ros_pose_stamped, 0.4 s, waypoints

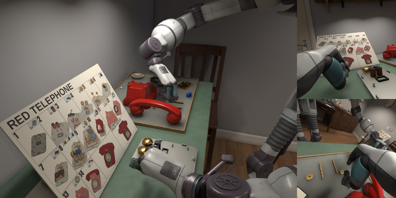R 540 -281 54, -1 5 -100, -13 99 5, 12, tips 24 35 133, 26 81 135, 9 54 93. L 773 83 56, 14 -71 -69, -70 42 -57, 0, tips 30 -53 101, 26 -59 153, 8 -54 93. Base. Camera 924 523 503, -31 -84 -44, -94 34 1
right_pose: {position: {x: 0.5403, y: -0.2809, z: 0.0540}, orientation: {x: 0.068, y: -0.997, z: -0.025, w: 0.003}}
right_gripper: {position: 0.0123}
right_thumb: {thumb_x: 0.0242, thumb_y: 0.0350, thumb_z: 0.1327}
right_index: {index_x: 0.0260, index_y: 0.0811, index_z: 0.1350}
right_middle: {middle_x: 0.0088, middle_y: 0.0544, middle_z: 0.0931}
left_pose: {position: {x: 0.7727, y: 0.0832, z: 0.0557}, orientation: {x: 0.381, y: -0.838, z: 0.382, w: 0.087}}
left_gripper: {position: 0.0000}
left_thumb: {thumb_x: 0.0296, thumb_y: -0.0527, thumb_z: 0.1010}
left_index: {index_x: 0.0260, index_y: -0.0586, index_z: 0.1532}
left_middle: {middle_x: 0.0084, middle_y: -0.0540, middle_z: 0.0933}
base: {forward: 0.0000, left: 0.0000, turn_left: 0.000}

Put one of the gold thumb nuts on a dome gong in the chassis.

right_pose: {position: {x: 0.5403, y: -0.2799, z: 0.0075}, orientation: {x: 0.068, y: -0.997, z: -0.025, w: 0.003}}
right_gripper: {position: 0.0124}
right_thumb: {thumb_x: 0.0242, thumb_y: 0.0351, thumb_z: 0.1326}
right_index: {index_x: 0.0259, index_y: 0.0815, index_z: 0.1351}
right_middle: {middle_x: 0.0088, middle_y: 0.0551, middle_z: 0.0930}
left_thumb: {thumb_x: 0.0296, thumb_y: -0.0551, thumb_z: 0.1001}
left_index: {index_x: 0.0253, index_y: -0.0608, index_z: 0.1536}
left_middle: {middle_x: 0.0083, middle_y: -0.0540, middle_z: 0.0932}
base: {forward: 0.0000, left: 0.0003, turn_left: 0.000}
